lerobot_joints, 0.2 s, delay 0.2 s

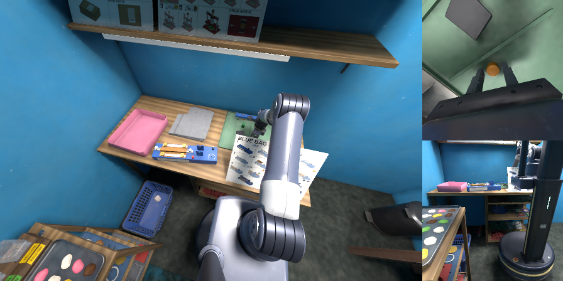R joints -1 73 61 0 46 109, 624 16 805, 1 0 -100, 95 -31 0, 41. Torso joints 591. Base. Head 14 56. Camera 11 171 1605, 54 14 -83, 24 -97 0
{"j1.pos": -1.5, "j2.pos": 72.8, "j3.pos": 60.8, "j4.pos": 0.3, "j5.pos": 46.0, "j6.pos": 109.1, "grip.pos": 38, "t1.pos": 591.5, "forward.pos": 0.0, "left.pos": 0.0, "turn_left.pos": 0.0, "pan.pos": 14.1, "tilt.pos": 56.0}

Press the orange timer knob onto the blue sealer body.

{"j1.pos": -1.5, "j2.pos": 73.1, "j3.pos": 60.6, "j4.pos": 0.3, "j5.pos": 45.9, "j6.pos": 109.2, "grip.pos": 1, "t1.pos": 591.4, "forward.pos": 0.0, "left.pos": 0.0, "turn_left.pos": 0.0, "pan.pos": 14.0, "tilt.pos": 56.0}
